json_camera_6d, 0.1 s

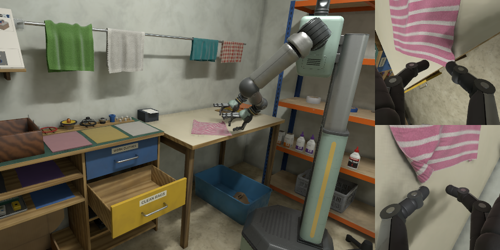R 267 -71 1888, -71 67 22, -70 -69 -18, 25, tips 0 -22 145, 23 102 130, 0 21 146, -23 103 129. L 295 11 1636, -69 61 40, 71 67 20, 26, tips 0 22 145, 23 -101 131, 0 -21 147, -23 -102 129. Base. Camera 1286, 6 -96 -29
{"right": {"position": [0.267, -0.071, 1.888], "rotation": [-0.032, 0.280, -0.960, -0.702, -0.690, -0.178], "gripper": 0.025, "thumb": [0.000, -0.022, 0.145], "index": [0.023, 0.102, 0.130], "middle": [0.000, 0.021, 0.146], "ring": [-0.023, 0.103, 0.129]}, "left": {"position": [0.295, 0.011, 1.636], "rotation": [0.146, -0.417, 0.897, 0.712, 0.674, 0.197], "gripper": 0.026, "thumb": [0.000, 0.022, 0.145], "index": [0.023, -0.101, 0.131], "middle": [0.000, -0.021, 0.147], "ring": [-0.023, -0.102, 0.129]}, "base": [0.000, 0.000, 0.000]}

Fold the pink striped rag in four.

{"right": {"position": [0.254, -0.089, 1.876], "rotation": [-0.024, 0.282, -0.959, -0.743, -0.647, -0.172], "gripper": 0.025, "thumb": [0.000, -0.022, 0.145], "index": [0.023, 0.102, 0.129], "middle": [0.000, 0.021, 0.146], "ring": [-0.023, 0.103, 0.129]}, "left": {"position": [0.282, -0.009, 1.628], "rotation": [0.148, -0.427, 0.892, 0.747, 0.640, 0.182], "gripper": 0.026, "thumb": [0.000, 0.023, 0.145], "index": [0.023, -0.103, 0.128], "middle": [0.000, -0.021, 0.147], "ring": [-0.023, -0.102, 0.129]}, "base": [0.000, 0.000, 0.000]}
